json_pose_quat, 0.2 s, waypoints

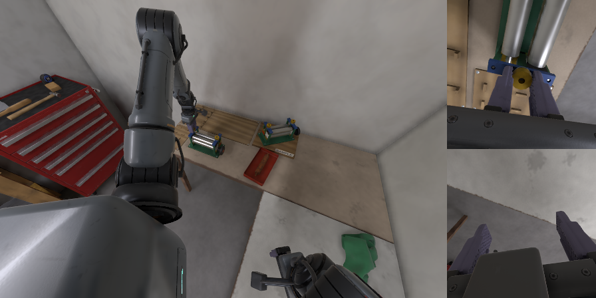R 319 24 243, 0 0 -100, 0 -100 0, 94. L 82 739 122, 0 0 -100, -48 -88 0, 26. Base. Head 82 52. Camera 171 74 755, 9 61 -79, 99 -14 0
{"right": {"position": [0.319, 0.024, 0.243], "rotation": [0.000, 1.000, 0.000, 0.000], "gripper": 0.094}, "left": {"position": [0.082, 0.739, 0.122], "rotation": [0.001, -0.969, 0.249, 0.000], "gripper": 0.026}, "base": [0.000, 0.000, 0.000], "head": [1.426, 0.912]}

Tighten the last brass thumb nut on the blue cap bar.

{"left": {"position": [0.082, 0.738, 0.122], "rotation": [0.001, -0.966, 0.257, 0.000], "gripper": 0.042}, "head": [1.424, 0.912]}
